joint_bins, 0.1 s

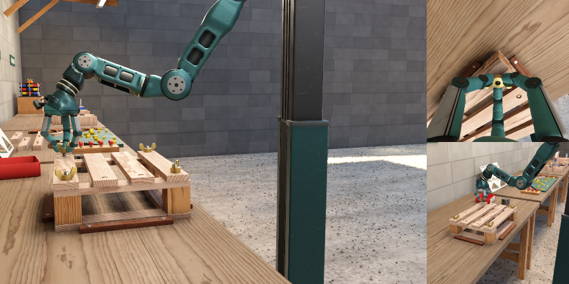R joints -7 26 84 19 -74 152, 576 92 131, 1 0 -100, -81 -58 0, 18, tips 0 -17 151, 15 8 151, -15 9 151. Torso joints 812. Base. Camera 173 1365 306, -2 -99 -13, -100 2 0

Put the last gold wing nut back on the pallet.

128 128 127 128 129 128 6 128 126 129 132 130 130 124 130 130 128 128 128 128
